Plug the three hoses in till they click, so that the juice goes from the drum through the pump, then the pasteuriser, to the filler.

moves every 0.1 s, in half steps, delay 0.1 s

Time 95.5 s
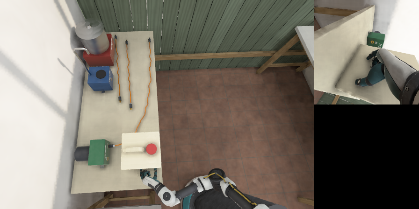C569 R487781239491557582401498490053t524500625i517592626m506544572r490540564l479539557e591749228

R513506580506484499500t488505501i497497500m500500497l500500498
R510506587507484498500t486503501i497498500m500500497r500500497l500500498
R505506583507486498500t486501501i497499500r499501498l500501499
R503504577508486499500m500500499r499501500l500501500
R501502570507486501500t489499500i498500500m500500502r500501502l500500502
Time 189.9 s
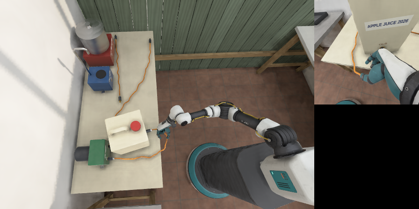C569 R513776291514575436402520502022t515521624i515572625m506543574r490540566l479539560e611739330

B503474504
R497500503 B503467505
B503461505
B504457506
B505453507
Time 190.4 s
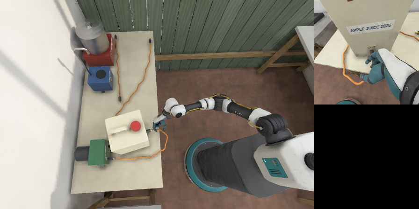C569 R505777306515575436402520501022t515521624i515572625m506543574r490540566l479539560e604739343

B505451508
B505449508
B504450508
B504451508
B505453507
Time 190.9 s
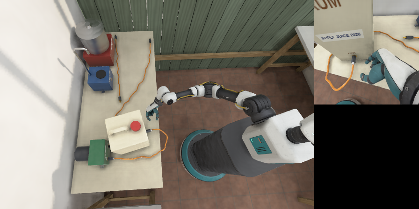C569 R493777326517575436402520498022t515521624i515572625m506543574r490540566l479539560e591739366

B504457506
B504461506
B503467505
B502474504
B502480503
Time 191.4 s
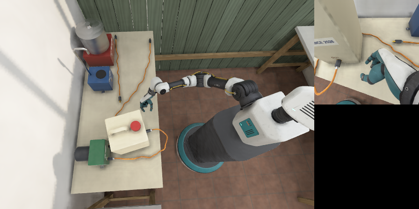C569 R482777342519575436402520496022t515521624i515572625m506543574r490540566l479539560e579739386

B501488502
B501495501
B503493502
B506484504
B510473507
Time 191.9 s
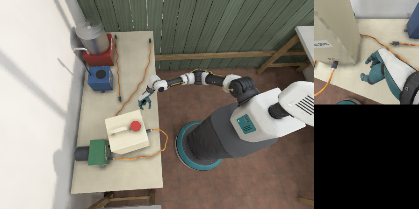C569 R480776345519575437402520495022t515521624i515572625m506543574r490540566l479539560e575739391

B514463509
B518454512
B520448514
B522444515
B523442515
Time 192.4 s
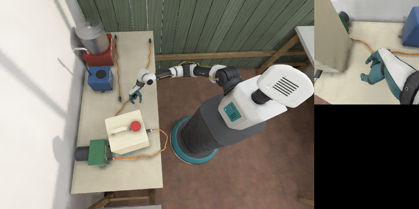C569 R460777359522575437403520491022t515521624i515572625m506543574r490540566l479539560e556739406

B523442515
B522444515
B520449513
B517455511
B514464510
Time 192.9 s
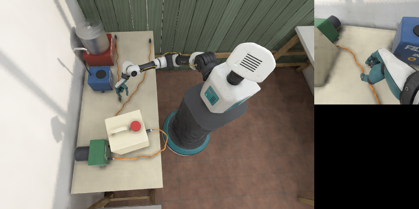C569 R434777373525575439403521485022t515521624i515572625m506543574r490540566l479539560e527739426

B511473508
B506483504
hold
hold
hold
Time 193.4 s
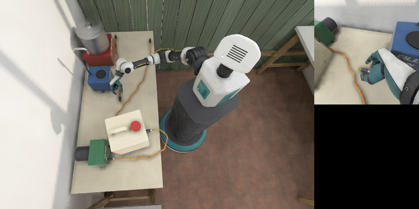C569 R426777377526575439404521483022t515521624i515572625m506543574r490540566l479539560e516739434

hold
hold
hold
hold
hold
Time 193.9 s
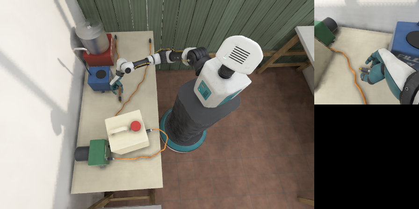C569 R426777377526575439404521484022t515521624i515572625m506543574r490540566l479539560e516739433

hold
hold
R501500498
R498518496
R495538491500502500500
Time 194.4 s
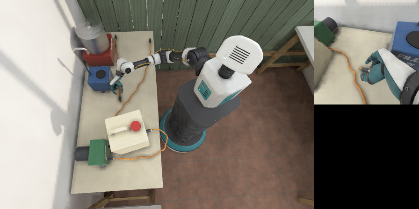C569 R426777377526575439403520484022t515521624i515572625m506543574r490540566l479539560e516739433

R494548488
R493544489500502500500
R498536493
R500530497
R503528500
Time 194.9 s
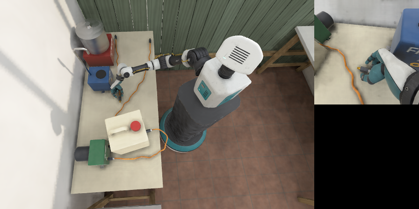C569 R425789375526575439403521485022t515521624i515572625m506543574r490540566l479539560e515745425

R503528500
R503528500
R501522498
hold
R506506499
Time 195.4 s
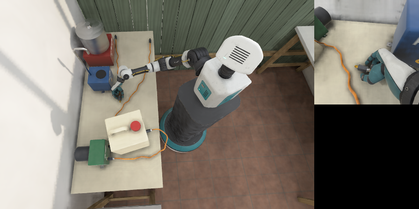C569 R424796375525575438403520485021t515521624i516570625m506543574r490540566l479539560e515746422

Rt500504500i499498500
hold
Rt500504500
Rt500503500i499497500
Rt500503500
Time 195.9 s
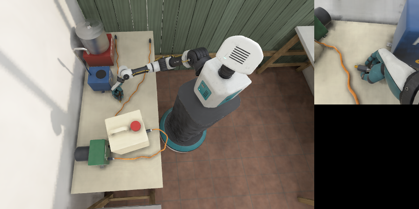C569 R424796375525575438403519485016t515525624i516569625m506543574r490540566l479539560e515746422

Rt500503500i499502500
Rt500503500
Rt500503500
Rt500503501i499503501
Rt499500500i499501501
Rt500505499i500495500m500500499r500500498l500500499
Rt501512497i501489498m500500497r500500497l500500497
Rt501515495i501485496m500500497r500500497l501500497
